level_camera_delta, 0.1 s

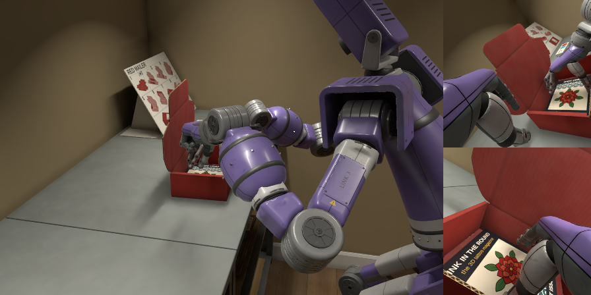R -41 543 1172, -23 96 -15, -97 -21 11, 96, tips 15 -10 123, 21 101 126, 4 104 125, -13 105 122. L -63 421 982, -20 93 32, 49 37 -79, 21, tips 15 -22 125, 15 -73 125, 6 -44 74, -10 -40 66. Base. Camera 1385, 0 37 93, 100 0 0

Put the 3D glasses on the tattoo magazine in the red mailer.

R498484500500500500499t500502501i500501500m500497500r500498500 L500500500500500500501i500500500m500500500r500500500 B500500500
